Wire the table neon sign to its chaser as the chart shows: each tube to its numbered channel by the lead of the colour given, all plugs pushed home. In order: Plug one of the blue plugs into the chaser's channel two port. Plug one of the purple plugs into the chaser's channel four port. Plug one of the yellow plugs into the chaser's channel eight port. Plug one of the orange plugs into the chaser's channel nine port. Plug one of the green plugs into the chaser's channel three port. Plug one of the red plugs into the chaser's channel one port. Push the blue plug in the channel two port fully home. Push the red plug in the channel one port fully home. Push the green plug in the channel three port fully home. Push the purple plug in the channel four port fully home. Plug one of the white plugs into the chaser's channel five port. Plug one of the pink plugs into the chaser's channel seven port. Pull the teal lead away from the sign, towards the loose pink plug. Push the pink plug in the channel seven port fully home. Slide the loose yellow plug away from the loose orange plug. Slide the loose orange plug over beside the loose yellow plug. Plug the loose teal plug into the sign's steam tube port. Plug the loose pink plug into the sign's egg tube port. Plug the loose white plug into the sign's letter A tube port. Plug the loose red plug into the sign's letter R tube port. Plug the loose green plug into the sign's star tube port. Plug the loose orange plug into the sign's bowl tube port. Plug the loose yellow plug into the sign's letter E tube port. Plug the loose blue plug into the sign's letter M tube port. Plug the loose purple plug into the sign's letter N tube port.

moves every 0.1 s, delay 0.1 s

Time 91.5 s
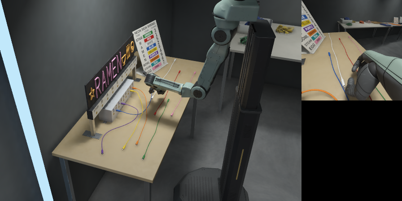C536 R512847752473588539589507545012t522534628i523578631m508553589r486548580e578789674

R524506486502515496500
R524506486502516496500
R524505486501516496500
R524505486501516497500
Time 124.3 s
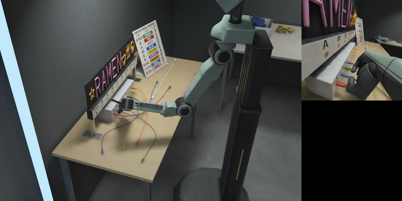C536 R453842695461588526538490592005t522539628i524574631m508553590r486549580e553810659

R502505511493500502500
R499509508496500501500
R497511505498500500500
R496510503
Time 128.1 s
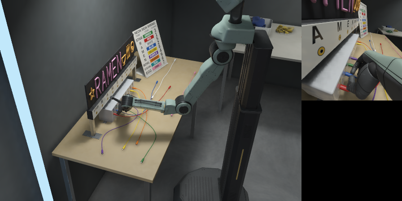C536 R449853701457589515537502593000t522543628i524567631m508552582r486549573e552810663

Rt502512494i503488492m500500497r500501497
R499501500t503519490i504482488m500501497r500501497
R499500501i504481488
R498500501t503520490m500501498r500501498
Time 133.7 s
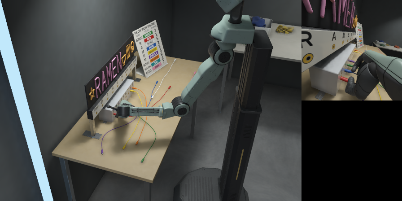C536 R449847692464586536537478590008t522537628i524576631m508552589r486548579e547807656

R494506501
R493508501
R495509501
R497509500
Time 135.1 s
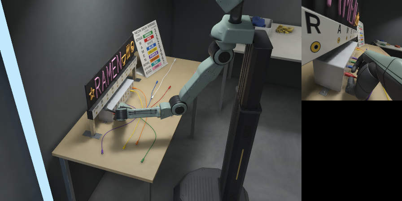C536 R446853692465586536537478590006t522538629i524573631m508552589r486548579e544805655

Ri501494500
Rt500503500i501494500
Rt500503500i501494500
Rt500504500i500499500
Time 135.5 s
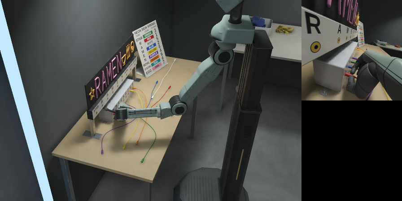C536 R446853692464586536537478590000t522541629i525567631m508552589r486548579e544805655

Rt500501498i500498498
Rt501504497i501495496m500500498r500500497
Rt501506496i502492495m500500496r500500496
hold
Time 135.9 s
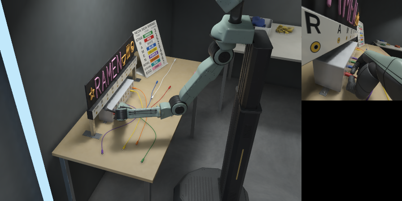C536 R446853692465586536537478590000t523542629i525566631m508552588r486548578e544805655

Rt500505498i501494497m500500496r500500497
Rt500503499i500495498m500500496r500500497
Rm500500496r500500497
Rm500500496r500501497
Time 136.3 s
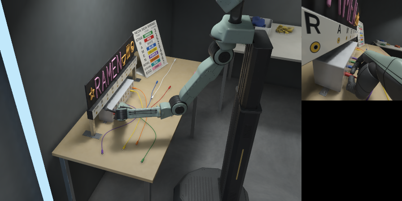C536 R446853692464586536537478590000t523542629i525566631m508552582r486548574e544805655

Rm500501497r500501497
Rt501504498i501495497r500501498
R500500500t500507497i501492496r500501499
R499499501t501509496i502490495m500501499r500502498
Rm500501498
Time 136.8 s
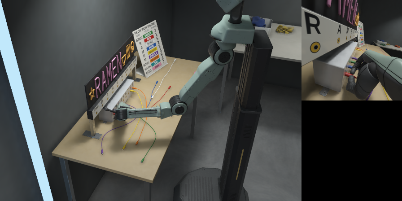C536 R446853692464586536537478590000t522541629i525566631m508553579r486550570e544805656

R497499501t501511495i502489493r500501498
R496499502t502513494i502487492m500500498
R495499503t503515493i503485491
Rt504517491i504483489
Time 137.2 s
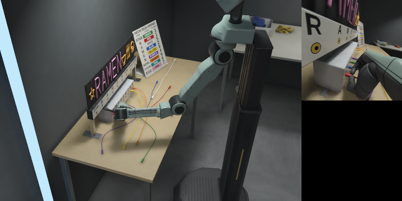C536 R446852693465586536537478590000t521542629i525566632m508554577r486551568e543804656

R496500502t504518491i504482488
R498500501t504520489i504480486r500500499
R499500501
R499500501500501500500t504520489i504480486
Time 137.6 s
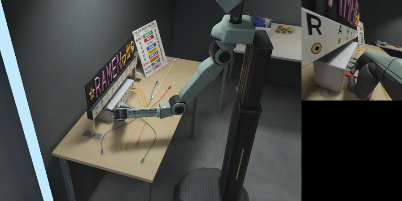C536 R446852693465586536537478590000t521542629i525566632m508554576r486551568e543804656

hold
hold
Rt502510495i502489494
R499500501t501500500i501500500
R499500500t500499500i500501500
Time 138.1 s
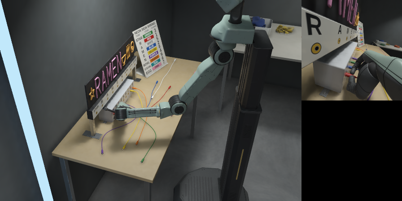C536 R446852693465586536537478590000t521542629i525565632m508554576r486551567e543804656

Rt500499500
Rt500498500i499501500
Rt500498500i500502500
Rt500497500i500503500
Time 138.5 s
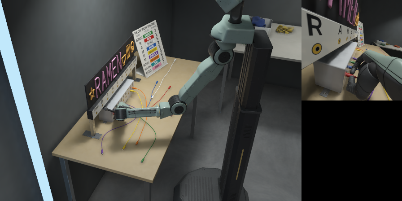C536 R445852693465586536537478590001t521540629i525567632m508554576r486551567e543804656

Rt500499500
Rt500501500i499503499m500499504r500499504
Rt501502500m500498508r500499506
R501499500t501503500m500498509r500499507
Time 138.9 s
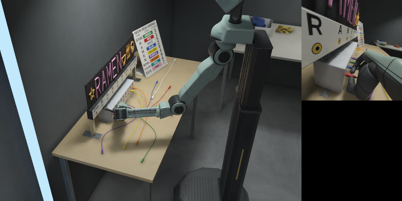C536 R445852693465586536537478590003t521539629i525570631m508553578r486551569e543804656

Rm500500507r500499507
R501497500m500501505r500499506
R501494500r500499504
R502491501t500501500
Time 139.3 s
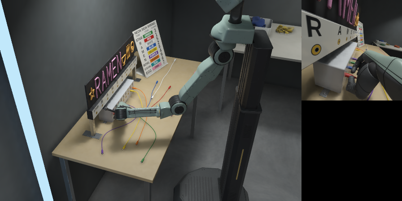C536 R446851692465586536537478590002t522541629i524571631m508552587r486549578e543804656

R504489504498500501500t500502499
R507489510496500502500
R511492516493500503500m500500501
R513496521490500503500r500500501
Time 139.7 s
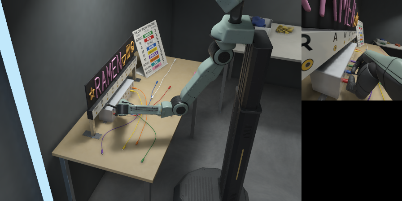C536 R448847695463587532538482591001t522542628i524571631m508553588r486549579e546806657

R515498526488500504500
R514499527488500505500
R512500525489500504500
R509501520492500503500
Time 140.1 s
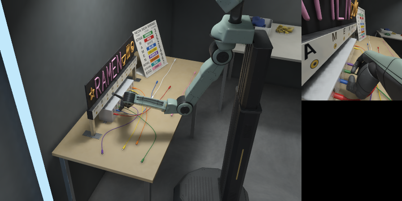C536 R454846706457589516538502593000t522543628i524571631m508553589r486549580e554811664

R506501513495500502500
R503500507497500501500
hold
R501500501
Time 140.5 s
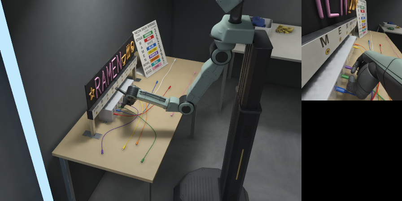C536 R456846711455589509538510592000t522543628i524571631m508553589r486549580e558813668

hold
hold
R498502500
R496505501
R495508502
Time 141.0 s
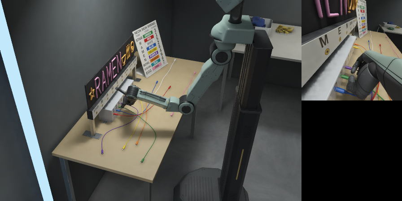C536 R456847711455589509538509592000t522543628i524571631m508553589r486549580e558813668

R495510503
R496510502
R497509501
R498506500
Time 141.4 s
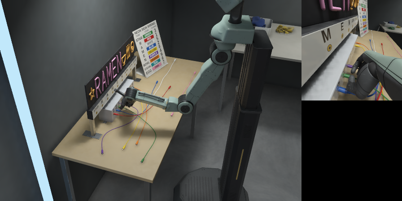C536 R454851712455589509538509592000t522543628i524571631m508553589r486549580e556812668

R499504500t500500501
R499504501
hold
hold
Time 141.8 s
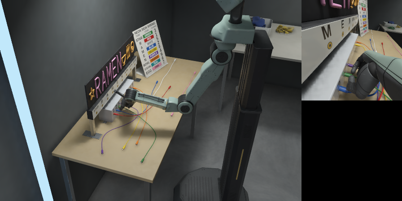C536 R453852712455589510538509592000t522542629i525570630m508553589r486549580e556812668

Rt500502499i500499500
Rt500505499i500496500
Rt500501500
Ri500499501
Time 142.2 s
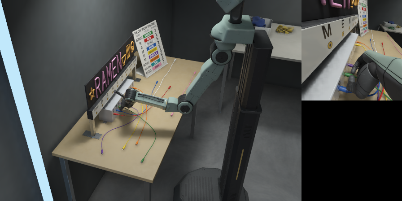C536 R453853712455589510538509592000t522543629i524568630m508553589r486549580e556812668

R500502501t501503498i500498499r500500499
Rt501506496i501496497m500500496r500500496
Rt501509495i501494496
Rm500500496r500500496
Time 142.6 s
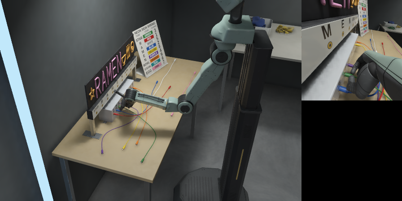C536 R453853712455589510538509592000t522542629i525568630m508553587r486549577e556812668

Rt501509496m500500496r500500497
Rm500500496r500500497
Rm500500496r500501497
Rt502511495i502492496m500500496r500501497
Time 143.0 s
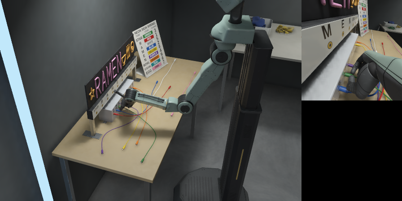C536 R453853712455589510538509592000t522543629i525568630m508553582r486549573e556812668

Rt503517491i503486492m500500496r500501497
R499501501t503521489i504483490r500501497
R497501501i503483489m500501498
R496501502i503482489m500501498r500501498
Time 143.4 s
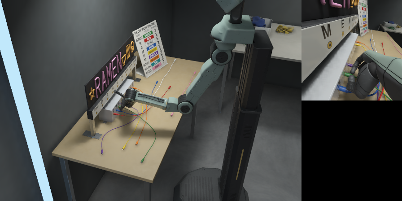C536 R453852712455589510538509592000t522543629i524568631m508553578r486551569e556812668

R495501502t504521488
R494501502r500501499
hold
R494501502
R495501502
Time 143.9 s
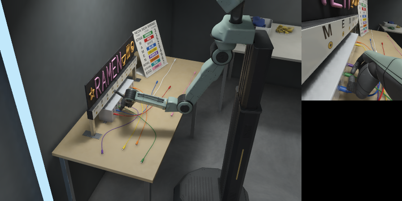C536 R453852712456589510538509592000t522543629i524568631m508554576r486552568e555811668

R496501502
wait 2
R497501501t502511495i502490495
R498501501t501500500i500499500
R498500501t500499500i500501500
R499500500t500499500
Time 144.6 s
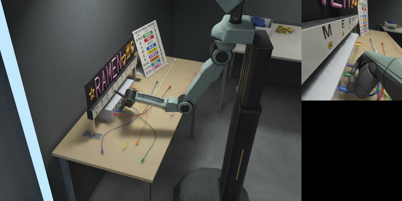C536 R453852712455589510538509592000t522543630i524568631m508554576r486552568e555812668

R500498499t500498500i500502500
R502495499i500502500
R503491501499500500500i500502500
R504489503m500499503r500499503
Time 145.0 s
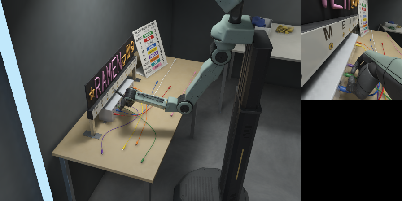C536 R453851712455589509538509592002t522541630i524570631m508554576r486552568e556812668

R506490507497500501500t500500499m500499508r500497507
R509493512495500502500m500498509r500497508
R511496516494500502500m499499508r500498508
R511498517494500502500t501501500m499500506
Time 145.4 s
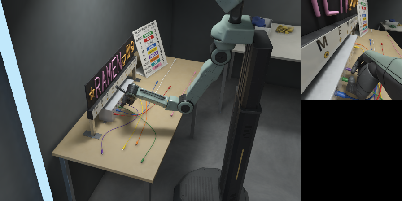C536 R456847714454589505538514592002t522541629i524571631m508552583r486549574e558812670

R508500513495500502500r500500503
R504500509497500501500
R502500504r500500501
R500500501499500500500m500500501
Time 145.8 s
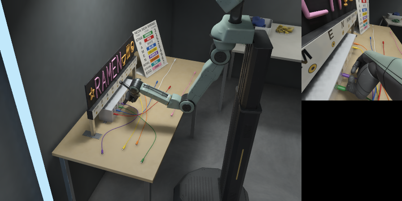C536 R459847720452588499537522590001t522542629i524571631m508552589r486548579e560813673

hold
R500499501
R500500501
R499502501
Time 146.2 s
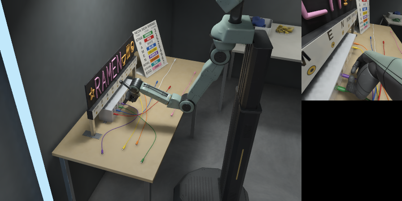C536 R459847720452587498537523590001t522542629i524571631m508552589r486548579e560813673

R498505501
R496508502501500500500
R494510503
R495510502
